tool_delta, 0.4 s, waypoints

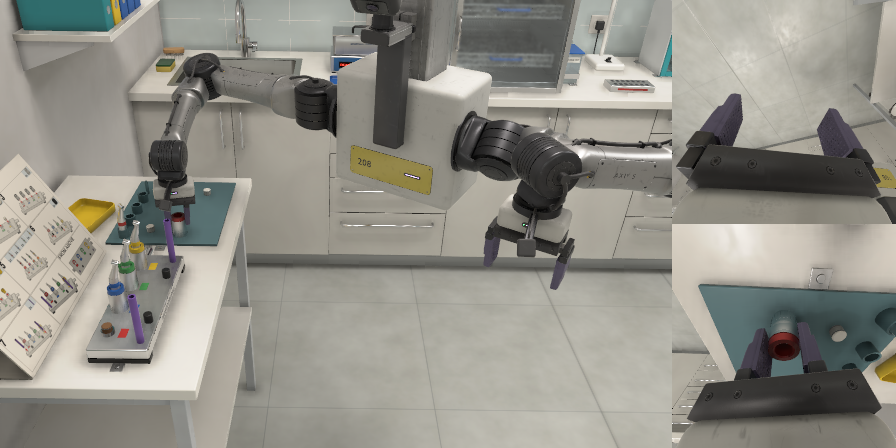R -385 804 1319, 0 100 0, -97 0 -22, 34. L 299 548 772, 0 100 0, -84 0 54, 94. Base. Camera 851, 1 53 85, 100 -2 0

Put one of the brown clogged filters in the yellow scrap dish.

R500500500500500500517 L500500500 B500500500
